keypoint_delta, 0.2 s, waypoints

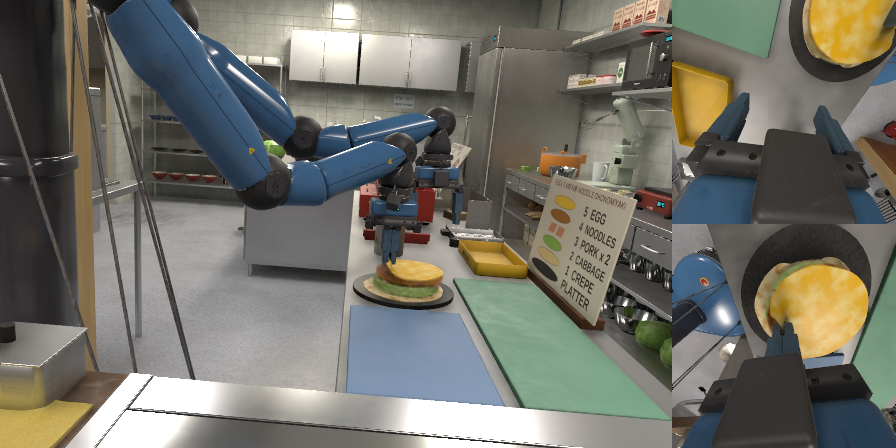R 132 294 1083, 0 100 0, 100 0 5, 4. L 249 233 1231, 4 100 -9, -100 3 -8, 94. Base. Camera 373, 1 21 98, 100 -7 0

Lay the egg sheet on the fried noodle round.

R497504499471499499527500501 L499500498501501502501500503 B500500500
